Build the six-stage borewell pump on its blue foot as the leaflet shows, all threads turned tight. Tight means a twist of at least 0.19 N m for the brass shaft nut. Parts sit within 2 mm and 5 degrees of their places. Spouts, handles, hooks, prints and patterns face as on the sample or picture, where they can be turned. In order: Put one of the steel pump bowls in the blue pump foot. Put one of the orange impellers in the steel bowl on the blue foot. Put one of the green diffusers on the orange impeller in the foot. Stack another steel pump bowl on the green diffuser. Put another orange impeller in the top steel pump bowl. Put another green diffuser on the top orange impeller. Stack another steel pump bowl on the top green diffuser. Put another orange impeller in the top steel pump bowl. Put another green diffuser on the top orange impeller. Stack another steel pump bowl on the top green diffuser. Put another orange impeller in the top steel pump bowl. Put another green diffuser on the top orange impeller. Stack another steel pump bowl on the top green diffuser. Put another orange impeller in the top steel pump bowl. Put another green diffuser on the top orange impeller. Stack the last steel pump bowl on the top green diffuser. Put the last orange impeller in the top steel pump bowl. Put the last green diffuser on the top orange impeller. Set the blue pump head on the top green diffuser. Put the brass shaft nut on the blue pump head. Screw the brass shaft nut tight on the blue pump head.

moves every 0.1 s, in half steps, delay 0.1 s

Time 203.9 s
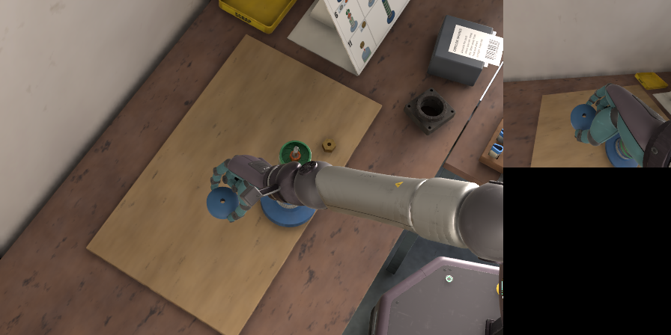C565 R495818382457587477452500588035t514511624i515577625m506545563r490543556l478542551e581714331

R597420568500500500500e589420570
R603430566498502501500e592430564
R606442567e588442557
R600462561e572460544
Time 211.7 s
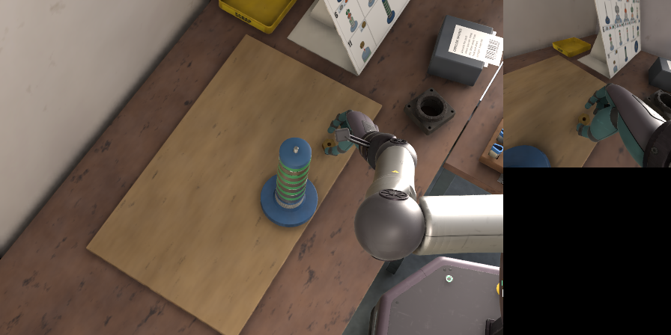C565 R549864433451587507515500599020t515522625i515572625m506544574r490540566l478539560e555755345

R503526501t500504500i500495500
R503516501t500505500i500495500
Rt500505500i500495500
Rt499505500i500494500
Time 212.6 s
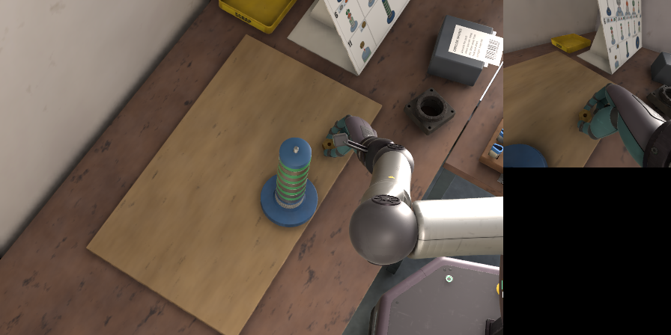C565 R549868433451587508516500599011t516528624i516564625m506544572r490541564l479540558e554761345

Rt499505499i500496499m500500497r500500497
Rm500500497l500500498
Rm500500497r499501498l500501498
R500492500
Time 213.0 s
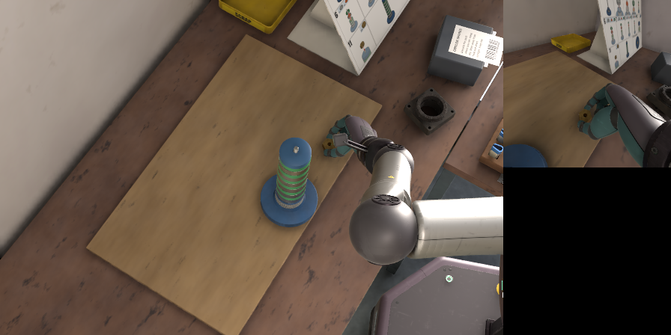C565 R549868433451587508516500599012t516528624i515565625m506544568r491540561l479539555e554761345

R500476500e504484492
R499446498500494500500
R498412494500486500500
R493390490501476502500
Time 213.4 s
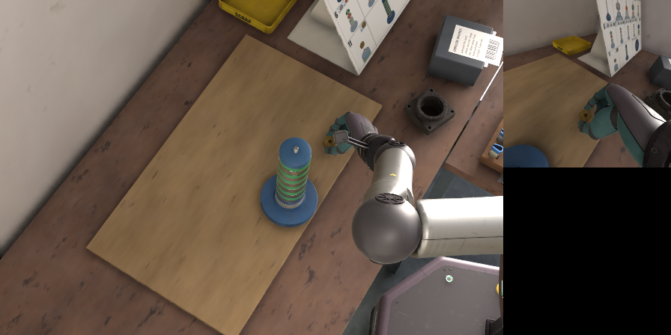C565 R548863433451587507514500599012t515528624i515565625m506544567r490541560l478540554e555758344

R490386485501466502500t501505499i501495499e540380517
R488394482500458500500t502507498i501493498r500501499e545388525
R487404480500452500500t502508498i501492498m500500498r500501498l500501499e547398531
R486412478498450501500t501509498i501491498m500500497l500501498e549406535
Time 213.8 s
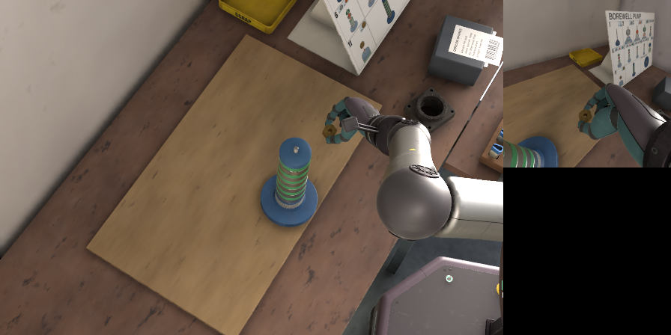C565 R546845430450587498495500600012t515528624i515565625m506544567r490542559l478540554e561739347

R485418477498450501500t500510498i501490498r500501498
R483420478498450501500t501511497i502489497m500501498r500501498
R483422478500450500500l500500499
R482422476500450500500e559432524
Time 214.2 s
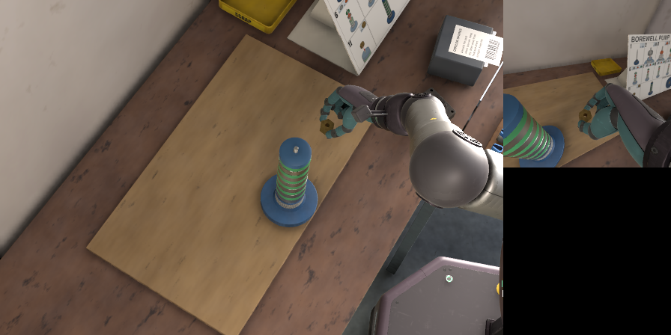C565 R543831426453587483466500594011t515529624i515565625m507545563r490543557l478541552e570723352

R481424474500450500500e554440517
R480426473498450501500e552448514
R479428471498450501500e548456511
R476430468500450500500
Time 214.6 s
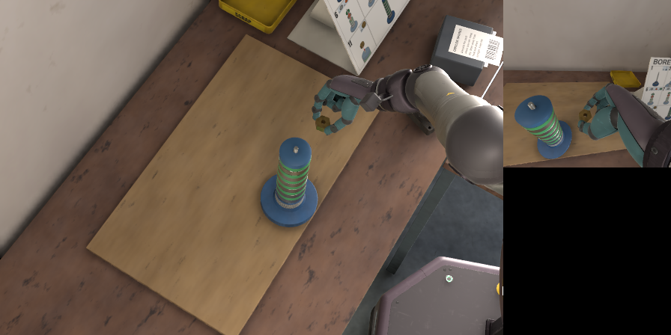C565 R540819421460587470441500580012t515528624i516564625m507545563r490543556l478541551e579712355

R471432464500450500500
R465438458500450500500
R462442453498452501500
R460452450498454501500
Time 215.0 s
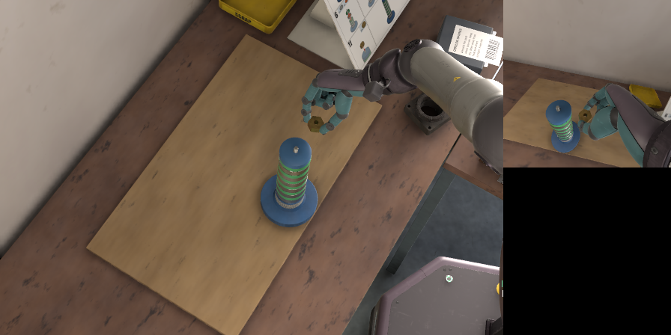C565 R535808414470587460420500560012t515528624i516564625m507545563r490543556l478541551e586706356

R456464445498460501500
R459482448500470500500
R467496457500482500500
R481502472
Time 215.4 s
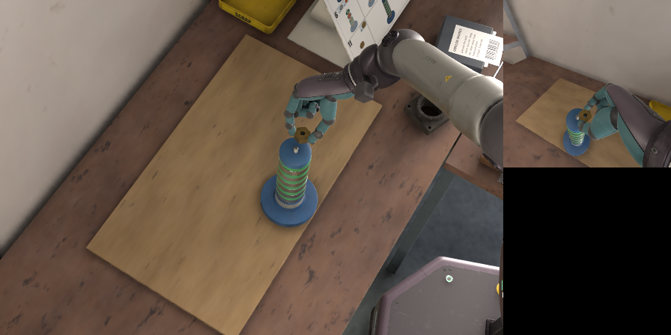C565 R528802405480587455409500541012t515528624i516564625m507545563r490543556l478541551e588705355

hold
hold
R502500499
hold
hold
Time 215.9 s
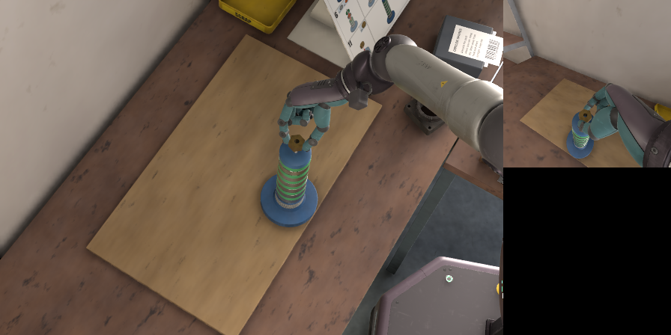C565 R526803402481587454408500539012t515528624i516564625m507545563r490543556l478541551e587705354

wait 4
R503502501
R503506501
R503510501
R503512501
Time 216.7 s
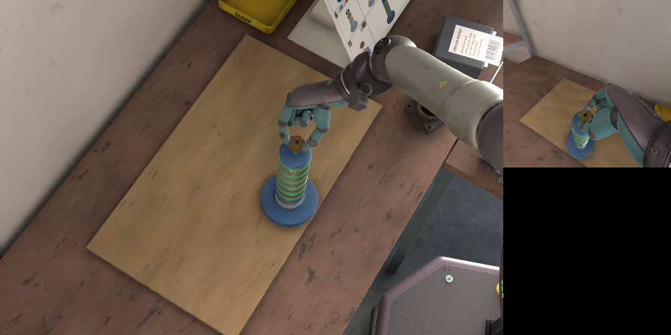C565 R526804402480587454408500539012t515528624i516564625m507545563r490543556l478541551e587706354

R503514501
R503514501t501507498i500493498r500500499
R503514501t501504499i500496499m500499501r500500501
R503512501m500499502l501500501
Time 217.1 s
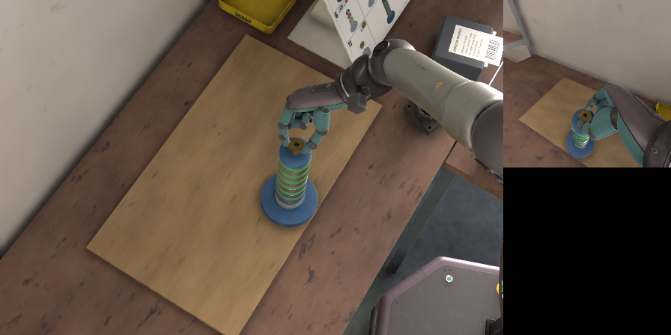C565 R526806402480587454408500539012t516528624i515565625m507545563r490543556l478541551e586707355

Rr500499502l501499502
Rm500500502r500499502
R503500501
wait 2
Rt500504499i500497499m500500501
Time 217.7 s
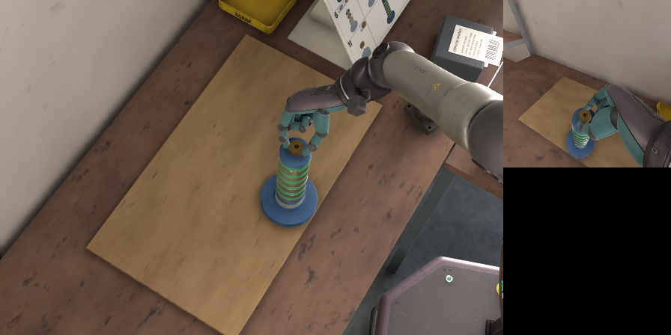C565 R526808402480587454408500539012t516528624i515565625m507544566r490542559l478540553e585707355

R503502501500498500500t500501500i500499500m500500501
R503500501t500499500i500501500m500500499
R502498499502500499500t500496500i500503500m500500499
R501496497513500494500t500494500i500506500m499500500
R499494496527500490500t499482500i500518500m500499503r500500502l500500502e512490453
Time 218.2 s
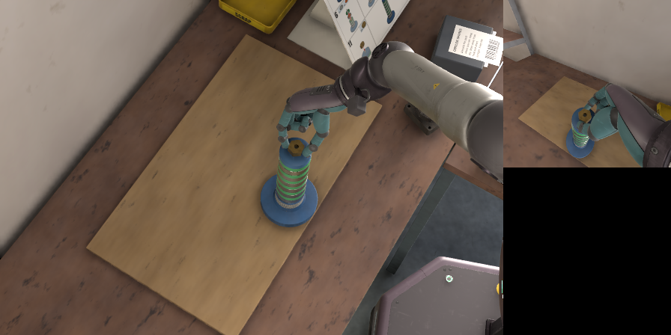C565 R526808402481587454408500539016t516525624i515567625m507544565r490542559l478540553e585708355

R500494493536500486500t499475500i500526500m500498504r500500503
R498494494539500484500m500500506r500501504l501498503
R499494496541500482500m500500506r500500502l501498503
R499494496541500482500m500501504r500500502l501499503
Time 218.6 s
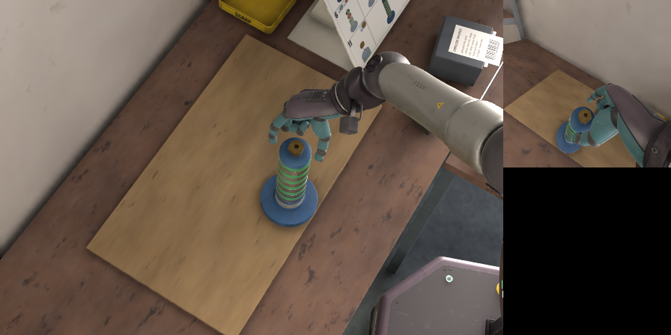C565 R526807402489595472408500539052t515501624i515593626m506543571r490542562l479539556e587706347

R498494494542500484500r500500502
R500494493539500484500m500500501r500500502
R506494494528500489500r500499501l500500501
R513496494r500499501l500500501
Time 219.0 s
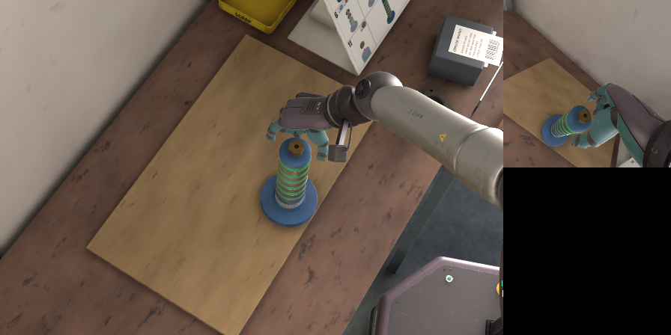C565 R526807402498600495408500539055t515499624i515594625m506543574r490542565l479539558e591705336

R518498495506500498500
R520498494r500499501
hold
R509498496
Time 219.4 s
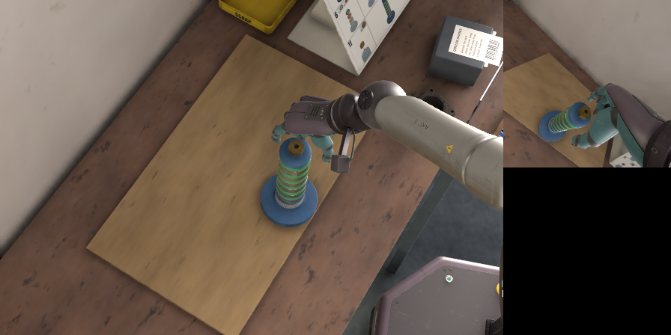C565 R529806401500600500408500539055t515499624i515594625m506543574r490541566l479539559e594704333

R504500499
hold
hold
R518498495
R532498491
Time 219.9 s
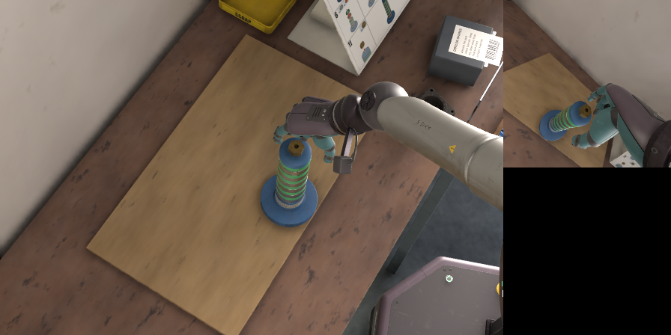C565 R529807401500600500408500539055t515499624i515594625m506543574r490540566l479539559e594703333

R539498498
R537498512
R536498515
R540500510
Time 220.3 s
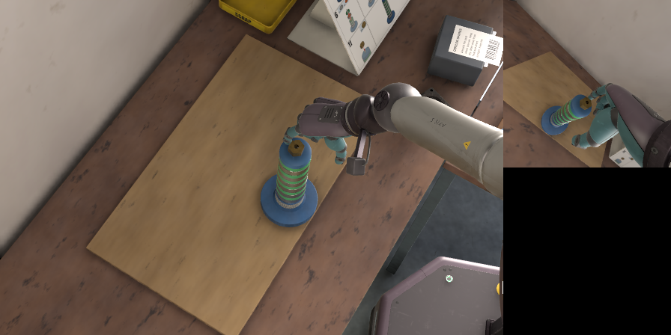C565 R535806400500600500408500539057t515499624i515598625m506543574r490540566l479539559e598701333

R540500495i500495501
R537500483i500493501
R523500470i501492501
R511500462
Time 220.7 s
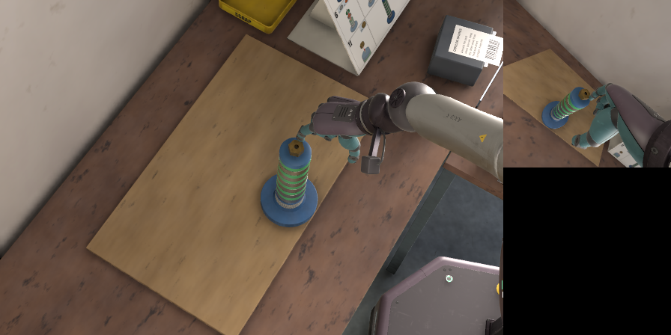C565 R540806400500600500408500540056t515499624i514596625m506543574r490540566l479539559e602699335

R495500463i502495501
R481500464i502499501
R470500477i502502501
R466500491i501504500
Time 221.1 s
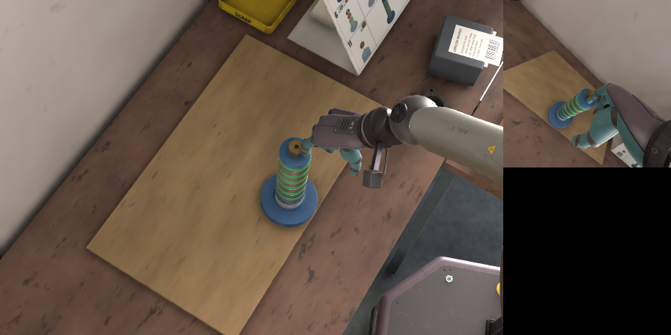C565 R540806394500600500408500539052t515499624i515588626m506543574r490540566l479539559e606697333

R467498508i501505499
R471498521i500507499
R480498532i499509499
R493498540i498508499
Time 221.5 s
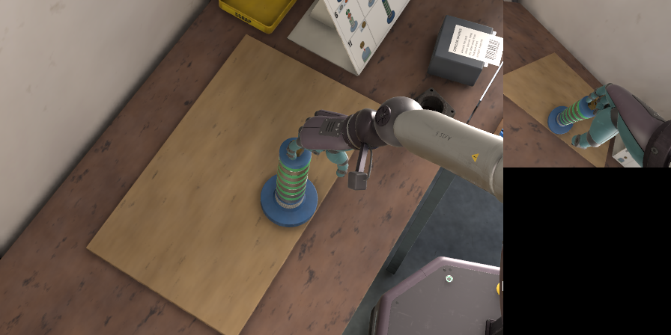C565 R534807394500600500408500539053t515499624i517590626m506543574r490540566l479539559e601700331

R508498541
R521498536i497502499
R533498524
R538500511i498498500
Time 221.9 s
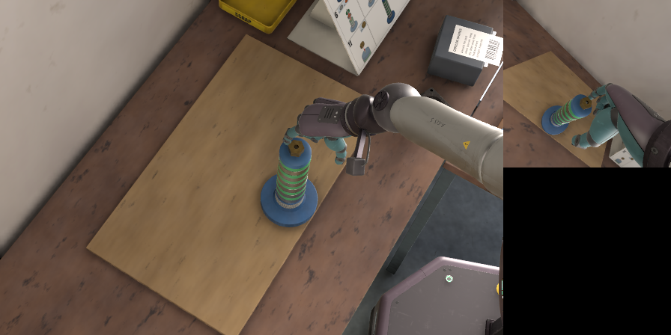C565 R535807400500600500408500539057t515499624i515598625m506543574r490540566l479539559e598701334

R540500495i499497500
R534500482i500494501
R523500470i501496501
R510500465i502495501
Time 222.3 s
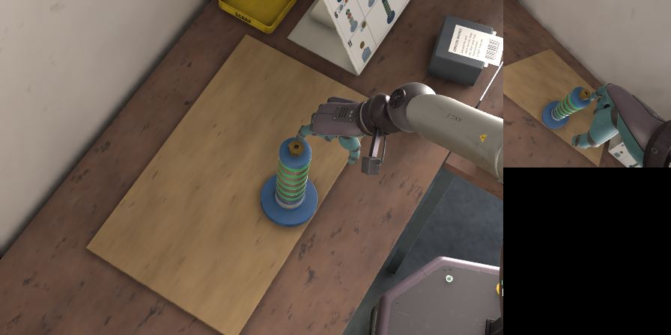C565 R540806400500600500408500539057t515499624i512598624m506543574r490540566l479539559e602698335

R495500463i503495501
R481500464i504497501
R469500475i505501501
R465500490i503504500
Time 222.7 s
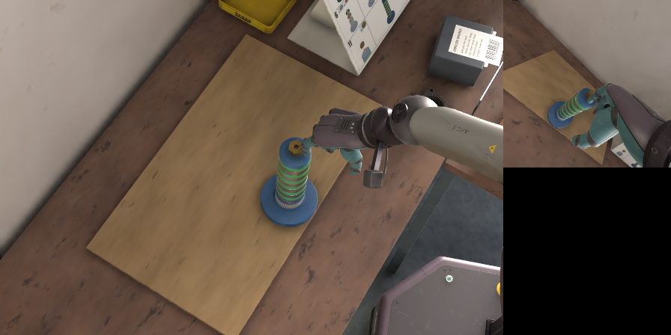C565 R540807394500600500408500540052t515499624i515588626m506543574r490540566l479539559e606697333

R464500507i502507499
R468500521i501509499
R479500533i499509499
R492498539i499508499
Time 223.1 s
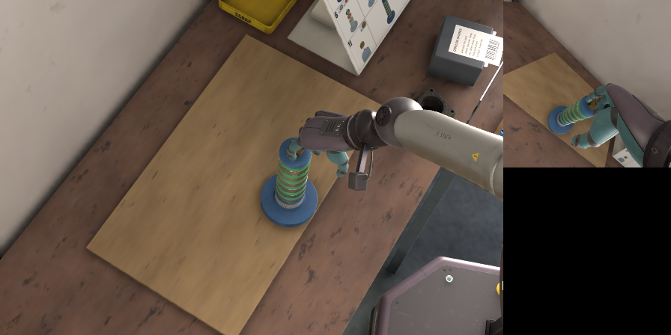C565 R534807394500600500408500539053t515499624i518591626m506543574r490540566l479539559e602700331

R508498541i499506499
R521498536i498503499
R533498524i498499500
R537498509i497498500e513492506
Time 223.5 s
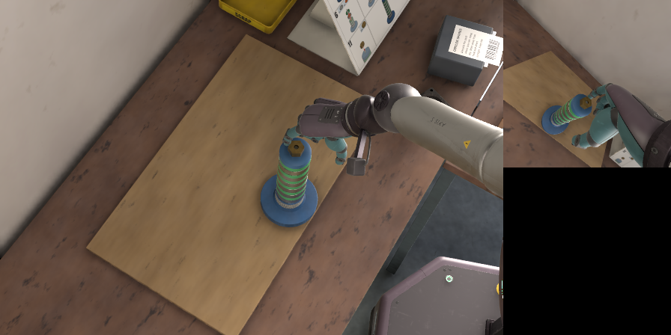C565 R535807400500600500408500539058t515499624i517600625m506543574r490540566l479539559e598701334

R538500496i497495501
R534500482i498493501
R523500470i500492502
R512500463i502491502
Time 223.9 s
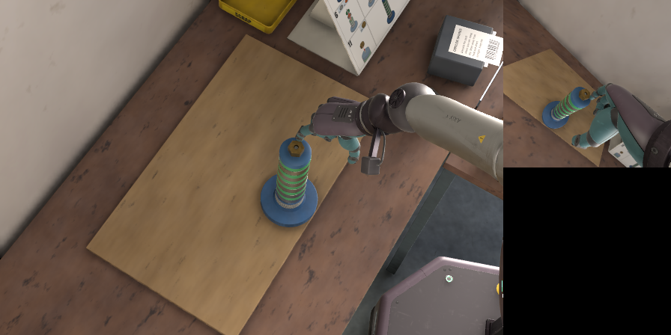C565 R540807400500600500408500539057t515499624i512599624m506543574r490540566l479539559e602699335

R495500463i503493502
R481500464i504496501
R469500475
R465500490i502503499
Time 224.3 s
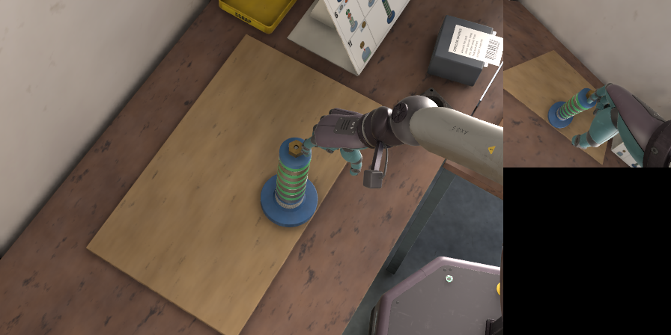C565 R540807394500600500408500539052t515499624i515588626m506543574r490540566l479539559e605698332

R464500507i501504499
R471500521i500506499
R480498532i499508499
R492498539i498508499
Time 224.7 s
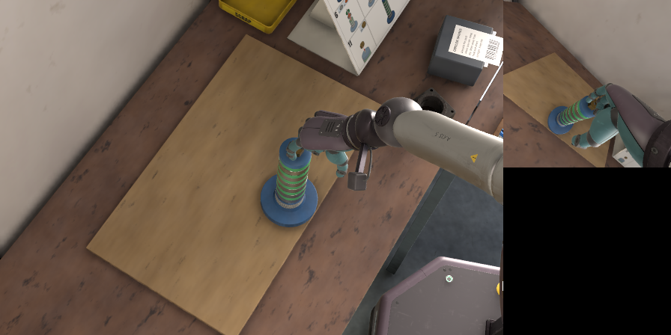C565 R534807394500600500408500539052t515499624i517590626m506543574r490540566l479539559e601700331

R499498532
Ri497503499
Ri497500500
Ri499498500
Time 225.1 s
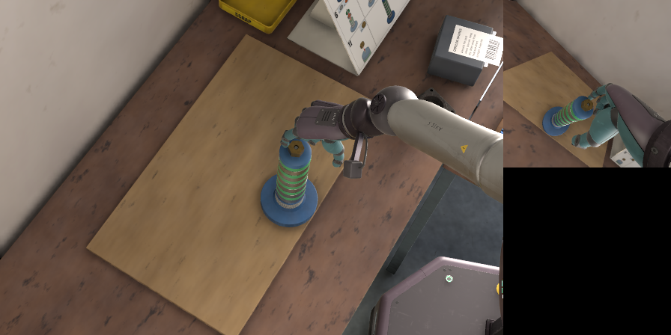C565 R533807399500600500408500539057t515499624i515598625m506543574r490540566l479539559e598702333

Ri500497501
hold
R507500507i501497501
R517500515
R528500517i501497500
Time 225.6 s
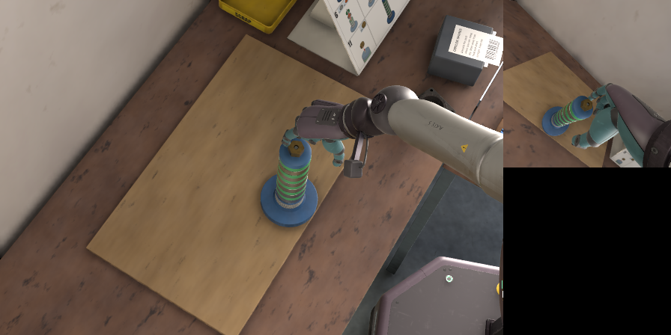C565 R533807399500600500408500539056t515499624i515596625m506543574r490540566l479539559e597702333

R538500514i501496500
R540500502i500495501
R538500489i500493501
R530500476i501492501
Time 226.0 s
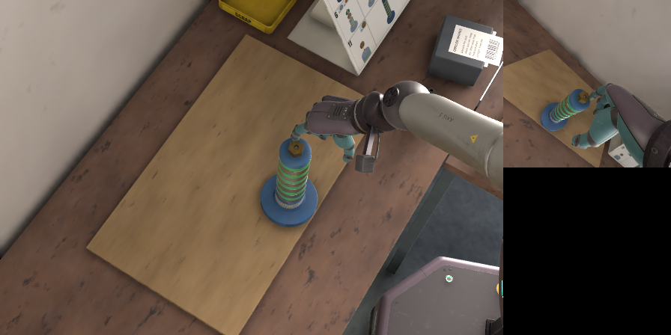C565 R538807401500600500408500539057t515499624i514598625m506543574r490540566l479539559e599700335

R517500465i501492501
R504500462
R487498463i502499501
R476500470i502502501
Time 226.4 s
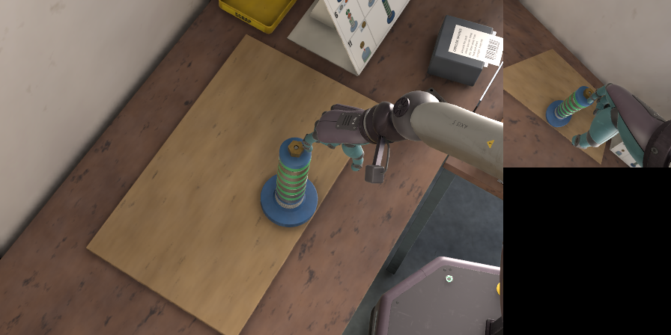C565 R541807396500600500408500539052t515499624i514589626m506543574r490540566l479539559e604698334

R470500484i501504500
R468500499i500504499
R468498514i500507499
R474498526i499509499
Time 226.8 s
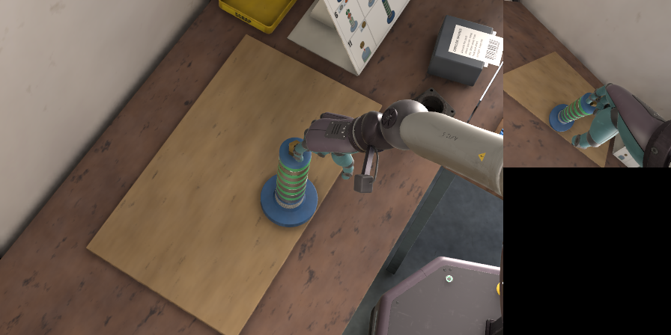C565 R536807393500600500408500539051t515499624i517587626m506543574r490540566l479539559e603699331

R484498537i498509499
R500498540i497508498
R516498542
R530498531i497501499
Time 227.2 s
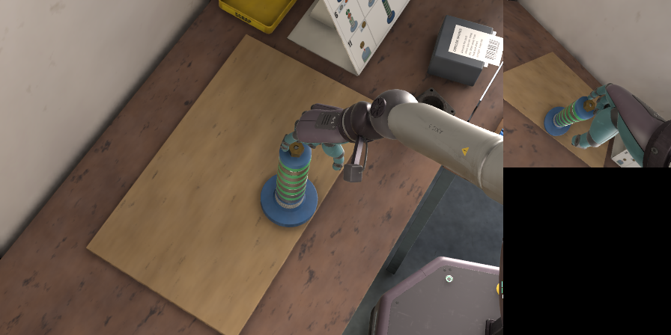C565 R533807398500600500408500538057t515499624i516599625m506543574r490540566l479539559e598701332

R535498517i499498500
R538500504i501496501
R536500489i501494501
R530500476i502494501
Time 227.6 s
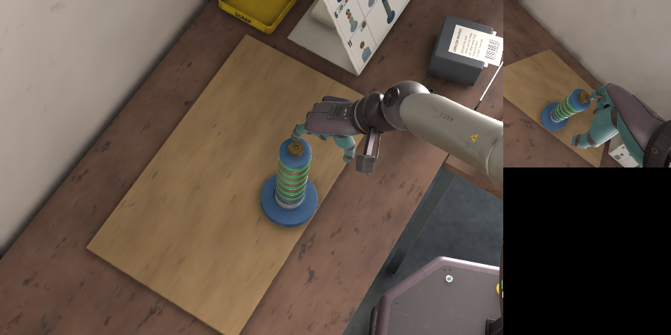C565 R539807401500600500408500539057t515499624i514598624m506543574r490540566l479539559e599700335

R517500465i502494501
R504500462i502495502
R487500463
R474500472i503501501
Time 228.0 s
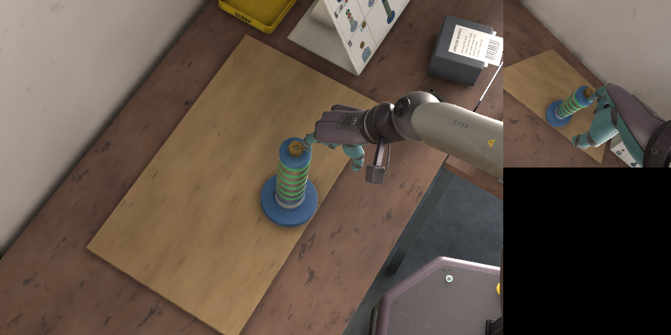C565 R541807396500600500408500540053t515499624i514590626m506543574r490540566l479539559e605697334

R466500484i502503500
R466500499i501505499
R468498514i500506499
R475498528
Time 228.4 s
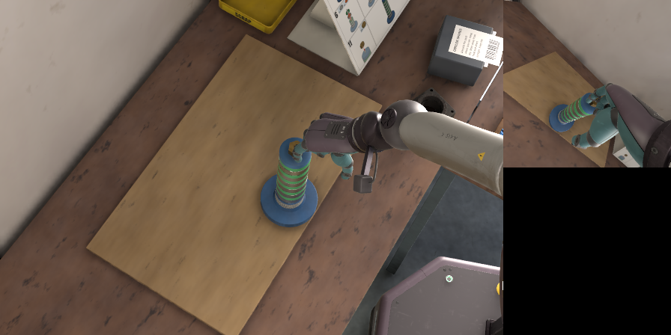C565 R536807393500600500408500539052t515499624i517589627m506543574r490540566l479539559e603699331

R486498538i498507498
R500498540i498506498
R516498539i498505498
R528498532i497501500
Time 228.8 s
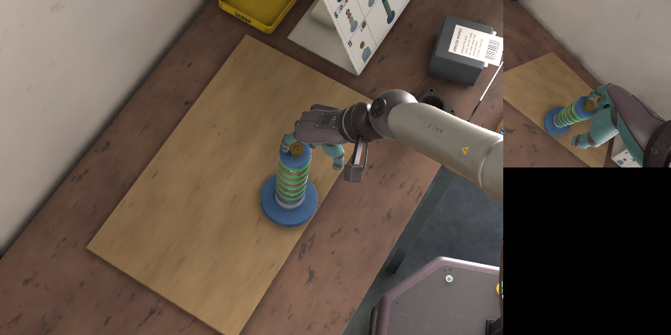C565 R533807398500600500408500538057t515499624i517598625m506543574r490540566l479539559e598701333

R537498519i497498500
R538500504i498496501
R536500489i499496501
R530500476i500494502
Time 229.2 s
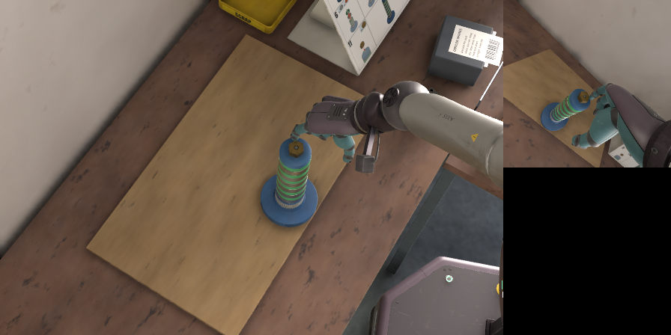C565 R539807401500600500408500539057t515499624i513599624m506543574r490540566l479539559e600700335

R517498467i501495501
R505500463i502495501
R487500463i503496501
R476502470i504499501
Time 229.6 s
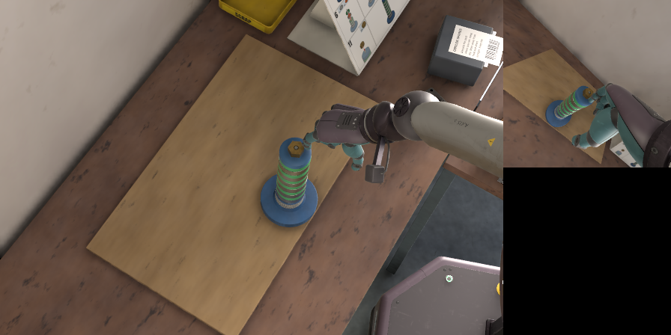C565 R541807397500600500408500540053t515499624i512591625m506543574r490540566l479539559e605697335

R466500482i504503500
R464500500
R467498515i501506499
R475498528i500507499
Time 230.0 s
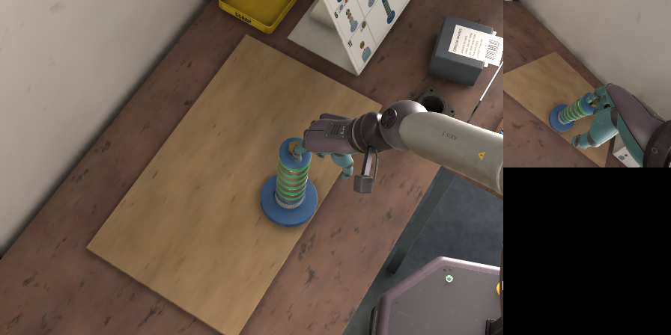C565 R536808393500600500408500539052t515499624i517589626m506543574r490540566l479539559e603699332

R486498538i499507499
R497500535i498507499
R501500528i498505499
Ri498501499
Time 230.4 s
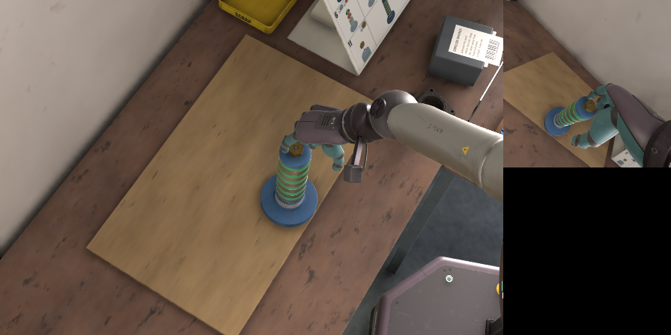C565 R533808398500600500408500539057t515499624i517598625m506543574r490540566l479539559e598701333

R502498503i498498500
R503498501i499497500
hold
R498496504t500507500
R476484514t500513500
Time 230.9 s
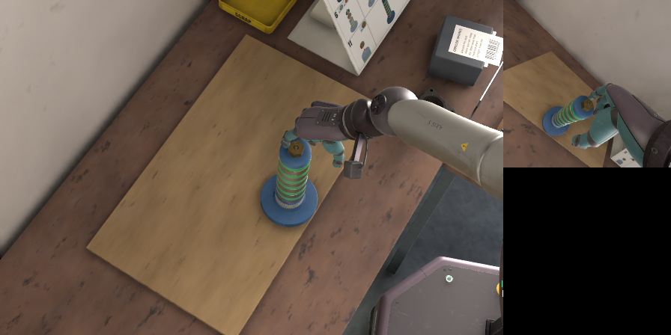C565 R533808399500600500408500539056t515499624i515596625m506543574r490540566l479539559e598701334

R453474524500494500500t500513500
R455476522500460500500t500507500i500497500
R473486513500420500500i500491501m500500499r500500499e467506567
R493492507500392500500t500503500i500493500m500501500r499500500
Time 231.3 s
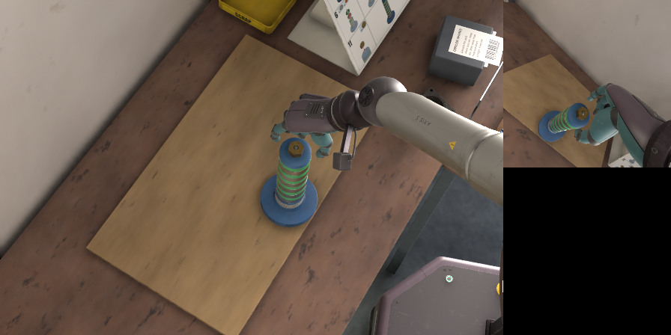C565 R527805401501600500406501533042t515512624i515594625m506543574r490540566l479539559e594703335

R502494503499380503500i500487500r500500501
R504496502499376503500i500489500m500500501r500500501
R504498502497380502500t500502500i500494500
R504498502497414502500t499500500
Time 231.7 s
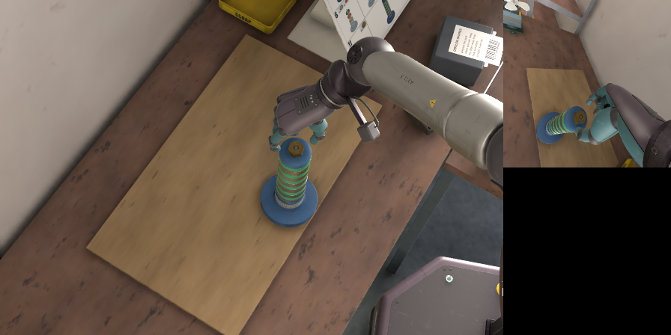C565 R526804402501600501405501470033t515514624i515581625m506544574r490540566l479539559e588705349

Rt500505500i500495500m500500498r500500499
R504498499498482501500t500501500i500498500m500500499
Rt501505499i500493499m500500498r500500498l500501499
Rt500499500i499502500m500500501r500500501l500500501
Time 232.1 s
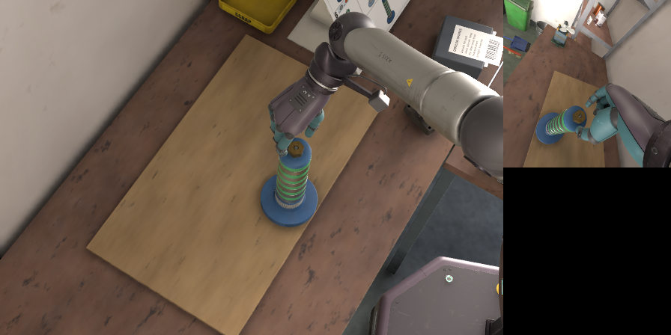C565 R526804402500600500422500437028t515517624i515576625m506544573r490540566l479539559e583709357

Rr500500501l500500501
R503508501t500503501i500497501
R503522498500498500500i500495500
R503528498500496500500t500505500i500494500
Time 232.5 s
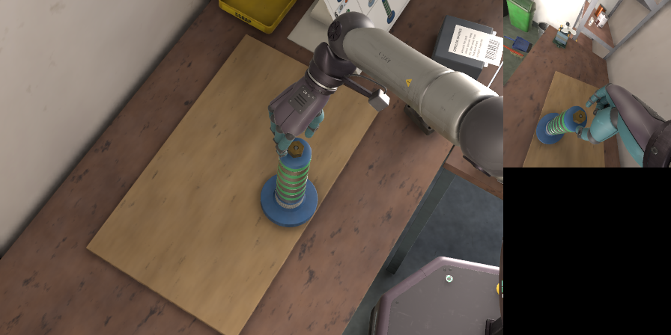C565 R526804402500600500423500436028t515517624i515576625m506544574r490540566l478539560e583709357

R502522499t500505500i500494500
R503512501t500505500i500495500
Rt500505500i500494500
Rt500505500i500494500
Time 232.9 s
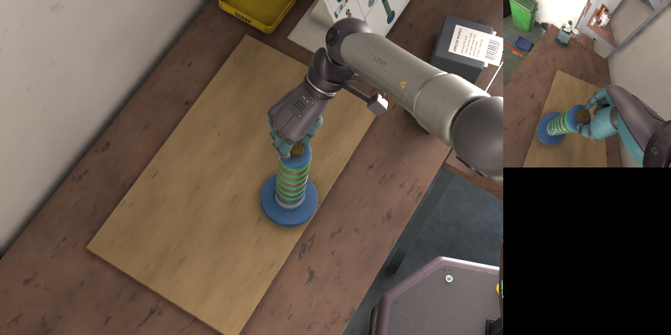C565 R526808402500600500424500435017t515524625i515568626m506544574r490540566l478539560e581711358

Rt499505500i500494500
Rt500505500i500499500
Rt500507498i501491497r500500499l500500499
Rt502520493i504478492m500500497r500500497l501500498
